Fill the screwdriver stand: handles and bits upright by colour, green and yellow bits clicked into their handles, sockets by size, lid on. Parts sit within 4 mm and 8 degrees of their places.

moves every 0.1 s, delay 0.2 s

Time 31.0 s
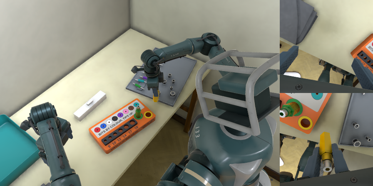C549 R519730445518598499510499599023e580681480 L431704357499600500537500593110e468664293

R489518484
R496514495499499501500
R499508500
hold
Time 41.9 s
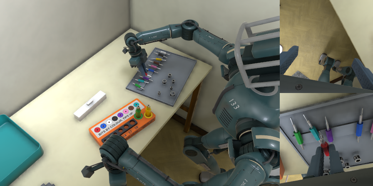C549 R507747497531594485544500590013e564689519 L485704329499600500487500599110e548664291

R472487457507498517500e486488486
R471488457507498518500e485490484
R471489457508499518500
R471490456508499518500
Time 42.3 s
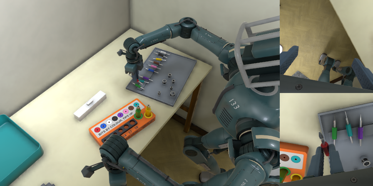C549 R495740479506600498541500591013e558683514 L485704329499600500487500599110e548664291

R471492456508498518500
R471494456507498518500
R471495456507498518500
R471496456507498518500
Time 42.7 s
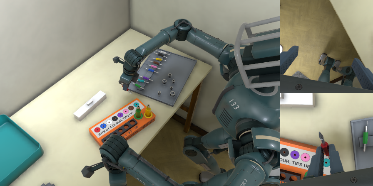C549 R482736459479597510539500592013e550679504 L485704329499600500487500599110e548664291

R471497455507498518500
R471500455507499518500
R471502455507499518500e484503453
R472504456507498518500e487505452
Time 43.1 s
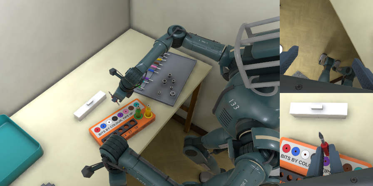C549 R469734440453586519537500593013e542678488 L485704329499600500487500599110e548664291

R473507457507498518500
R476512463507498518500
R480514471506499517500
R488514484505499513500
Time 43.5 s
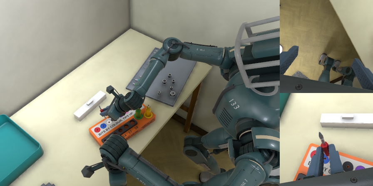C549 R457735420432568525535500594013e536681467 L485704329499600500487500599110e548664291

R496512495504499509500
R499507501
R500503501500500501500
hold
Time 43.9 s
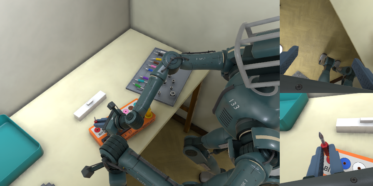C549 R452741412419551529533500594013e535688455 L485704329499600500487500599110e548664291

hold
R500501502
R499502503
R498504503
R498505502
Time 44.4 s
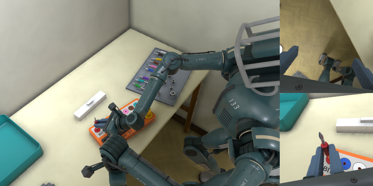C549 R451742412418550529533500594013e535689456 L485704329499600500487500599110e548664291

R499505501
R500505500
R501505500
R501506500
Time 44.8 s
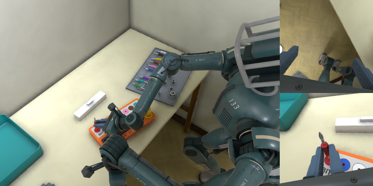C549 R451743413418550529533500594013e535690456 L485704329499600500487500599110e548664291

R500506500
R500505500
R500504500
R500505500
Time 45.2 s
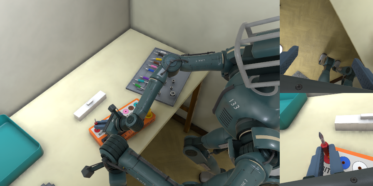C549 R451746413418550529533500594013e535691455 L485704329499600500487500599110e548664291

R500506500
R500505500
R500505500
R500505500
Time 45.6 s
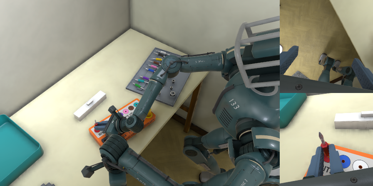C549 R451748413418550529533500594013e535693455 L485704329499600500487500599110e548664291

R500506500
R500505500
R500504500500500500513
hold
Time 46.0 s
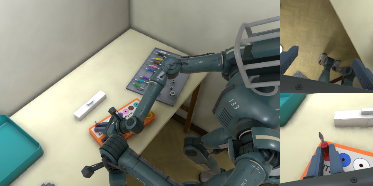C549 R451750413418550529533500594013e535694454 L485704329499600500487500599110e548664291

hold
hold
hold
hold
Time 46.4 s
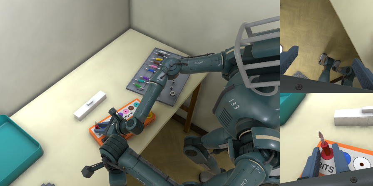C549 R451752413418550529533500594025e536695454 L485704329499600500487500599110e548664291

hold
hold
hold
hold
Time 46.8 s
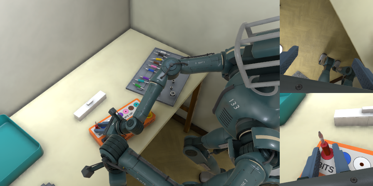C549 R451752413418550529533500594026e536695454 L485704329499600500487500599110e548664291

R505497498
R510493498
R516487502
R521483510500500498500
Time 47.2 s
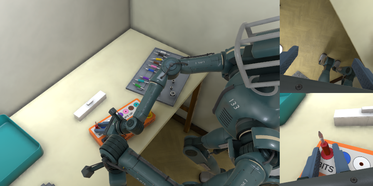C549 R452751413418550529533500594026e535694454 L485704329499600500487500599110e548664291

R520483526498501493500e501475535 Le500501500
R517485540496501488503e505474546
R516488547494501485500e509478551
R517491549493502483500
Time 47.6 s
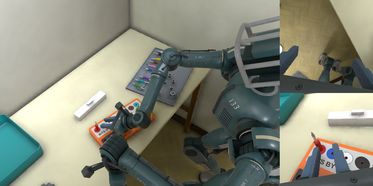C549 R460745418421554528533499594026e535687464 L485704329499600500487500599110e548664291

R518493549493502482500
R519495548494501482500
R520496548494501483500
R521497548493502483500
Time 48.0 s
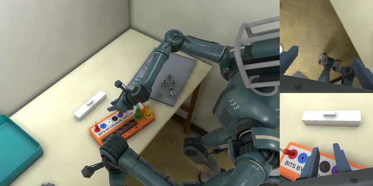C549 R467740438437574524535500594029e541679486 L485704329499600500487500599110e548664291

R523498547493502482500
R523499547494502482500
R524500546493502483500e523497527
R526501546493502483500e523499525
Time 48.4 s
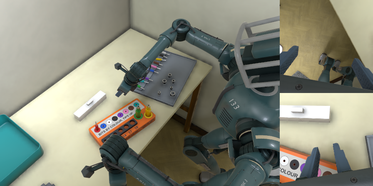C549 R476739459459590516537500593029e550678504 L485704329499600500487500599110e548664291

R527502545493501483500
R528504545493501483500
R530506544493502483500
R530506543493502483500
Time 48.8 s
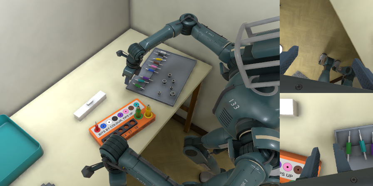C549 R487739479483598507539500592029e560678515 L485704329499600500487500599110e548664291

R531507542493501483500
R532508541493501483500
R533511539493502483500
R533513537493502483500
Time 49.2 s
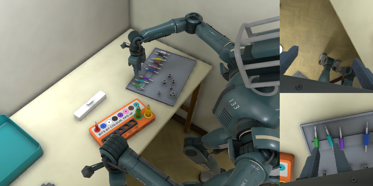C549 R500742498508600496541500591029e568681522 L485704329499600500487500599110e548664291

R530515532493501483500
R525516525493501484500
R516516513494501488500
R507513504496501492500
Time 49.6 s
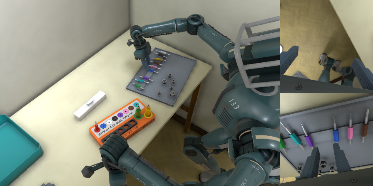C549 R514747514533593484543500590029e571686524 L485704329499600500487500599110e548664291

R501507500
R500502500
hold
hold
